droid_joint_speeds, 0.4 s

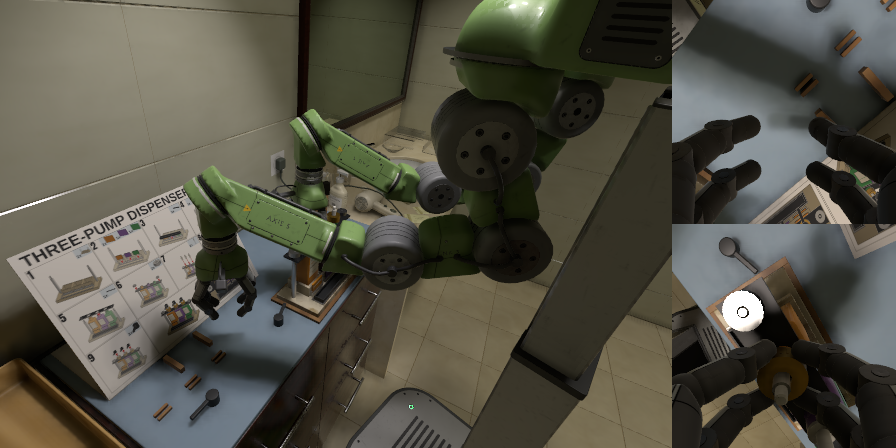R joints -48 18 47 52 107 162 170, 420 183 190, 0 0 -100, 97 -25 0, 9, tips 20 -12 145, 18 13 146, -18 13 146, -18 -14 146. L joints 35 -30 88 49 52 -138 -105, 394 418 132, 0 0 -100, 53 85 0, 33, tips 18 25 147, 18 -25 146, -18 -25 147, -18 25 146. Torso joints 763. Base. Camera -80 652 650, 56 -64 -52, -72 -69 8

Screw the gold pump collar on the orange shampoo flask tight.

[0.00, -0.04, 0.05, -0.01, 0.09, -0.09, -0.28, 0.89, 0.002, -0.009, 0.001, -0.004, 0.020, 0.006, -0.004, 0.018, 0.005, -0.004, -0.022, 0.006, 0.00, 0.01, 0.00, 0.00, 0.00, 0.00, 0.00, 0.73, 0.000, 0.000, 0.000, 0.000, 0.000, 0.000, 0.000, 0.000, 0.000, 0.000, 0.000, 0.000, 0.000, 0.000, 0.000, 0.000]
